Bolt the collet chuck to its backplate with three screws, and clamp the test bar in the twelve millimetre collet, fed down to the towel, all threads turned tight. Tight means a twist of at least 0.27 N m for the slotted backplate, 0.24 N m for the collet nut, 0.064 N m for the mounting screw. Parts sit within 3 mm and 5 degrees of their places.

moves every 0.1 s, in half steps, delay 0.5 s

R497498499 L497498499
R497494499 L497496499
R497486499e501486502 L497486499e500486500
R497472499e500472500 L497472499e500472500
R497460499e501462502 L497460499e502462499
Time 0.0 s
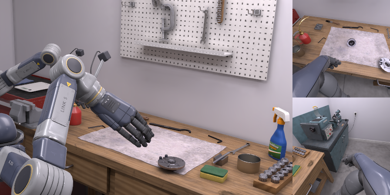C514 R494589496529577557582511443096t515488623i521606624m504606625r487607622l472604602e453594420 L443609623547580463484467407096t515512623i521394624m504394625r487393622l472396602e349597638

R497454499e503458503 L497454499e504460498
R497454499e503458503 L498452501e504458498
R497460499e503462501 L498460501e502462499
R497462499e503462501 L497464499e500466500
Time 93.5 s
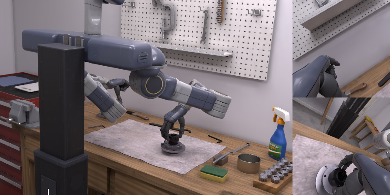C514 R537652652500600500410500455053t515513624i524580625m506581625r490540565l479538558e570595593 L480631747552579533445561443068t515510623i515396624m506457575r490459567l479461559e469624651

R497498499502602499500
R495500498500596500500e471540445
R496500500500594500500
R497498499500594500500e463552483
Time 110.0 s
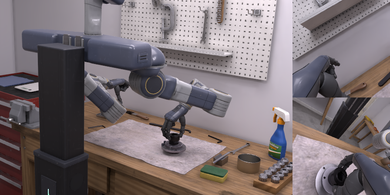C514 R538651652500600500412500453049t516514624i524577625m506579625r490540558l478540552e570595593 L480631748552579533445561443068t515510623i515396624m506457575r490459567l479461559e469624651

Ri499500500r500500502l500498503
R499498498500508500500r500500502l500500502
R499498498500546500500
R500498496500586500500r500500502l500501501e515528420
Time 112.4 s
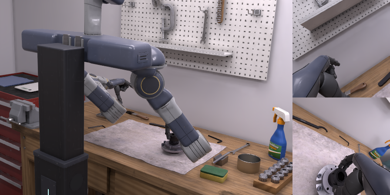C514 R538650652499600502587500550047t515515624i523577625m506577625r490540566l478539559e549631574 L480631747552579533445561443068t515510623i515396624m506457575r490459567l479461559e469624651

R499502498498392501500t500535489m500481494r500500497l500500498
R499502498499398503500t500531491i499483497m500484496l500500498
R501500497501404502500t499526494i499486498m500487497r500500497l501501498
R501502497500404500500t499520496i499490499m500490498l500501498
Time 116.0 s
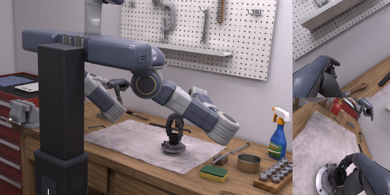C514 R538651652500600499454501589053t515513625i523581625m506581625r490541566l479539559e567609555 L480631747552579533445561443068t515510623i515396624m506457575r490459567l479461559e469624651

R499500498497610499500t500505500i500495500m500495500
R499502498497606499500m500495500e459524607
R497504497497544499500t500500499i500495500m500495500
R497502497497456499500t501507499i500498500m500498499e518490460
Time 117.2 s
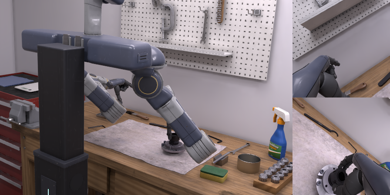C514 R538650652500600500553500585042t517518624i524574625m506576625r490541564l479539558e554626562 L480630747552578533445561443068t515510623i515396624m506457575r490459567l479461559e469624651

R503500501500404500500t496513498i499495500m501492499r500501497l500500498
R501500502500398500500t496510499i499496500m501493499l500501498
R501500502501392502500m500492498r499501498
R499500503501388502500t497514498i499495499m500491498r499501499l500501499e509468607
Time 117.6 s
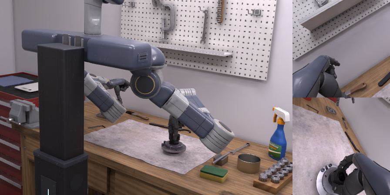C514 R538650652500600499477501597041t517518624i524573625m506576625r490541561l479540555e565612553 L480631747552579533445561443068t515510623i515396624m506457575r490459567l479461559e469624651

R498500501500388500500t498511498i499496499m500494498r500501499
R496500502500390500500t499503500i500499500m500498500r501500500e491462611
R497500503500400500500t500499500i500501500m500501500l500499501
R496500502498440501500t500498500i500503500m500503500r500499501
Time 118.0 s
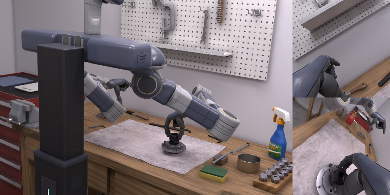C514 R538650651501600499418501557043t516517625i524574625m506576626r491541558l479541552e570605564 L480630747552578533445561443068t515510623i515396624m506457575r490459567l479461559e469624651

R496498500498478501500t500497500i500503500m500504500
Rt499496500i500504500m500505500
Rt499497500i500504500m500502500r500500503l500500502
Rt499500500r500499504l500500503
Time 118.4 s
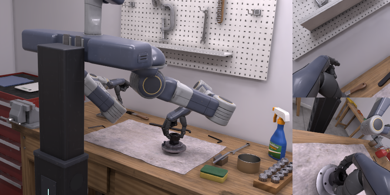C514 R538650651501600500402501478043t516516625i524574625m506576625r490542556l478542551e571598586 L480631747552579533445561443068t515510623i515396624m506457575r490459567l479461559e469624651

Rl500499503
hold
Rr500500502l500500502
hold
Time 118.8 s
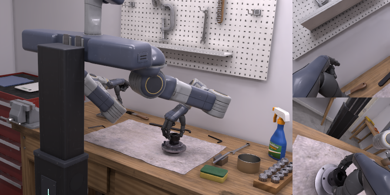C514 R538651652500600500412500453051t516512625i524578625m506580626r491541557l478541552e569596593 L480631747552579533445561443068t515510623i515396624m506457575r490459567l479461559e469624651

Rr500500502
R499500498500508500500r499500503l501499503
R499500498502546499500e511510463
R499498498501588497500r500500502l500500501
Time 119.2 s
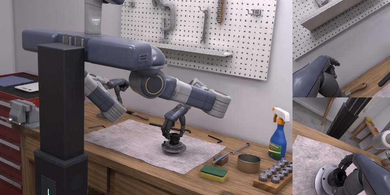C514 R538650652500600500412500453053t515512625i524581625m506581625r491540561l478540556e569596594 L480631747552579533445561443068t515510623i515396624m506457575r490459567l479461559e469624651

R501498497500608500500l500500501e511534399
R501498497501612502500
R499500498500612500500e495530396
R497500499502610499500
R496498500502602499500
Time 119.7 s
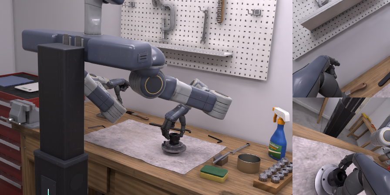C514 R538651652500600500406500466053t515512625i524581625m506581625r490540565l479539559e570597590 L480631747552579533445561443068t515510623i515396624m506457575r490459567l479461559e469624651

R496496500500596500500
R497498499500592500500
R497500499502592499500
R497500499502594499500
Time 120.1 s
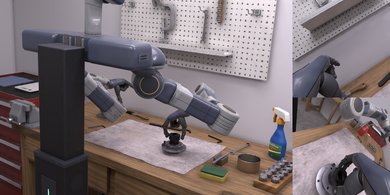C514 R539651652501600499412501548053t515512625i524581625m506581625r490540566l478539560e571604567 L480630747552578533445561443068t515510623i515396624m506457575r490459567l479461559e469624651

R499498498500598500500
R500498500500604500500t500505500i500495500m500495500e461562559
R500500500499610498500
R498500501499590498500i500495500m500495500
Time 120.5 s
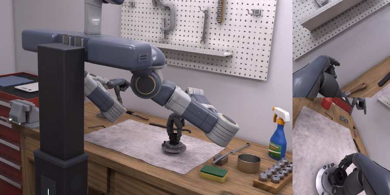C514 R538650652500600499468501595053t515512625i524581625m506581625r490540566l478539560e567608554 L480631747552579533445561443068t515510623i515396624m506457575r490459567l479461559e469624651

R497500499497508499500t500501500i500499500m500499500e498500512
R498502496497428499500t501517497i499493499m500492498r500500498l501500498
R501502493497394499500t503532491i498486497m500485495r500500497e548440422
R501500493500390500500t503541486i498481495m500480493l501500497
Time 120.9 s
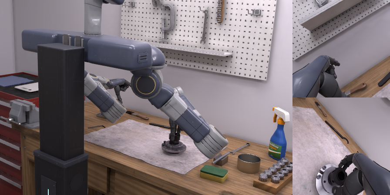C514 R539650652499600500550500586048t515515625i524578625m506578626r490540566l478539560e557625563 L480631747552579533445561443068t515510623i515396624m506457575r490459567l479461559e469624651

R501500497500398500500t501537488i498483496m500481494r500500497
R502500499500406500500t499532490i498484496m500483494r500500497l500500497
R502500499500410500500t498527492i498487497m500486495r500500497
R502500499501408502500t497522495i499490498m500489497r500500497l500500498
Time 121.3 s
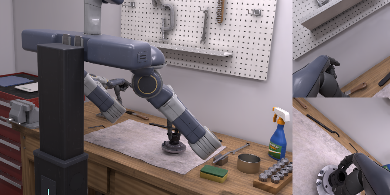C514 R538650653499600500551501586044t516516625i524575625m506576626r490540566l479539560e558623561 L480631748552578533445561443068t515510623i515396624m506457575r490459567l479461559e469624651

R502500499501404502500t497516496i499494499m500492498r500500497l500501498
R501500502500396500500t497514497i499495499m500493498l500501498
R501500502500390500500t498513498r500501498l500501498
R499500503501388502500t499517497i499492499m500490498l500501498e505472608
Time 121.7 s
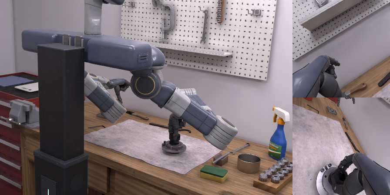C514 R538650652500600499476501597041t518519624i524574625m506576625r490540562l479540556e568608554 L480631747552579533445561443068t515510623i515396624m506457575r490459567l479461559e469624651

R499498503501388502500t500527493i498488498m500486496r499501499
R498498501500386500500t501532491i498486497m500484495r499501499e488464615
R496498502500400500500t500531491r499502499
R494498502498444501500t500531491i498485497m499482495
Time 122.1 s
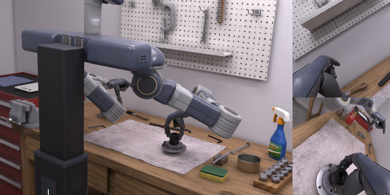C514 R538650651501600499418501557043t516518624i524575625m506577625r491540558l479540553e572602564 L480630747552578533445561443068t515510623i515396624m506457575r490459567l479461559e469624651

R494498502499482503500t500530492m499483496
R496498500501496502500t500528493i498486498m500484496
Rt500526494i498488498m501487497
Rt499521495i499491498m501489497
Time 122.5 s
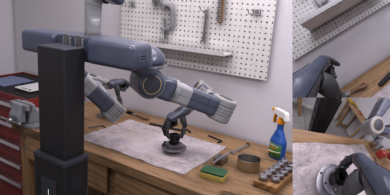C514 R539650651501600500406501467042t516518624i524574625m506576625r490541557l478541551e571595591 L480631747552579533445561443068t515510623i515396624m506457575r490459567l479461559e469624651

R494496502t499517497i499493499m500491498
R496494502t499514498i499494499m500492498
R496492502i498495499
R496492500t500515497i498494499
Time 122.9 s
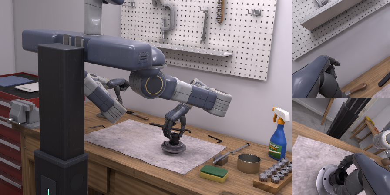C514 R539650652501600500412500453041t515518624i524574625m505575625r490542556l478541551e570594593 L480631747552578533445561443068t515510623i515396624m506457575r490459567l479461559e469624651

R496492500t500518497i498493499m500491498
Rt500520496i499491498m500489497
Rt500523495i499490498m500488497
hold
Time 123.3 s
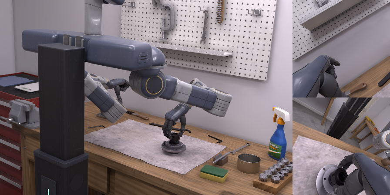C514 R539650652500600500412500453043t515517624i525574625m506576625r490542556l478541551e570594593 L480631747552579533445561443068t515510623i515396624m506457575r490459567l479461559e469624651

Rt501522495
Rt501520496i498492498m500490497
R497500499t500509499i499496500m500495499
R498502501t500499500i500501500m500501500
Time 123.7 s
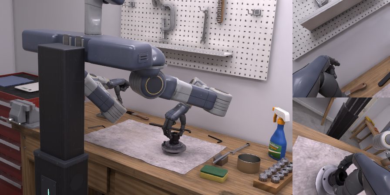C514 R539649652500600500412500453043t515517624i524574625m506576625r490542556l478541551e570594593 L480631747552579533445561443068t515510623i515396624m506457575r490459567l479461559e469624651

R498502501t500498500i500502500m500502500
R499504498t500497500i500503500m500503500
Rt500497500i500503500m500504500
Rt500497500i500504500r500498502l500499502
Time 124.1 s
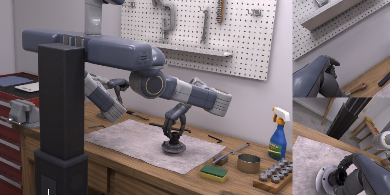C514 R539649652500600500412500453042t514517624i525574625m506576626r490542556l478541551e570594593 L480631747552579533445561443068t515510623i515396624m506457575r490459567l479461559e469624651

Rt500499500i499504500r500498506l500499503
Ri499502500l501497504
Rl501499505
Rr500500502
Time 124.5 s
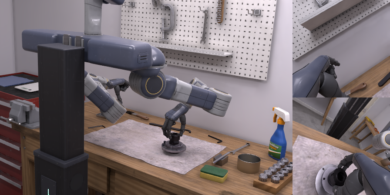C514 R539650652500600500412500453048t514514624i525576625m506578626r490542556l478541551e570594594 L480631747552578533445561443068t515510623i515396624m506457575r490459567l479461559e469624651

Rr500500502l500501503
Rt501500500r500500502l500500502
Rr500500502
R499498498500508500500r500500502
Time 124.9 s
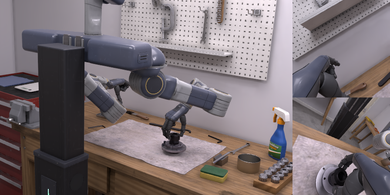C514 R539650652500600500412500453053t514512624i524581625m506581626r490540561l478540554e570594593 L480631747552579533445561443068t515510623i515396624m506457575r490459567l479461559e469624651

R497500499500546500500e511508463
R496500500502586499500
R499498498502604499500e512530402
R501498497500610500500
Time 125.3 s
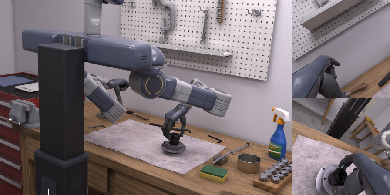C514 R539650652500600500412500453053t515512624i524581625m506581626r490540564l478539559e570594593 L480631747552579533445561443068t515510623i515396624m506457575r490459567l479461559e469624651

R499500498500610500500e499524401
R497498499500608500500
R497498499502604499500
R496500500502600499500e467550440
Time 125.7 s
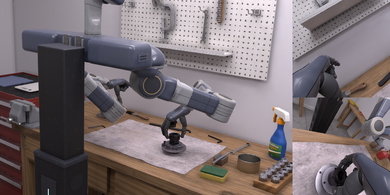C514 R538650652501600500400501495053t515512624i524581625m506581626r490540566l478539559e572597585 L480631747552579533445561443068t515510623i515396624m506457575r490459567l479461559e469624651

R496498500500598500500e450578462
R497498499500598500500
R500498500500602500500
R500498500500606500500
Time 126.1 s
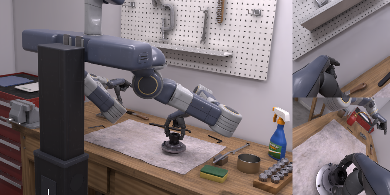C514 R539650652501600499429501570053t515512624i524581625m506581626r490540566l478539559e572602563 L480631747552579533445561443068t515510623i515396624m506457575r490459567l479461559e469624651

R498500501499608498500
R499500498499608498500t500501500i500499500m500499500
R499500498499608498500t500505500i500495500m500494500
R498502496497608499500e461524611
